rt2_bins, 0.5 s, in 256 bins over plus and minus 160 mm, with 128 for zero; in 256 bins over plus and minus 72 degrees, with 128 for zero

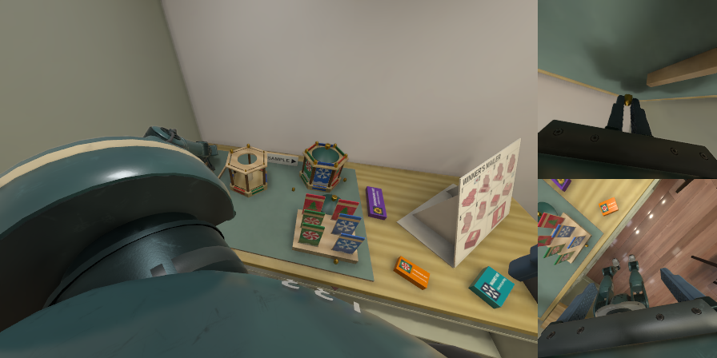R 330 -125 398, 0 0 -100, 0 -100 0, 110. L 366 849 40, 38 69 -61, -88 48 0, 13. Base. Head 48 44. Camera 85 62 594, 48 54 -69, 74 -67 0

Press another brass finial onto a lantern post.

0 128 128 128 128 128 128 0 122 82 206 128 129 99 254 128 128 128 128 128
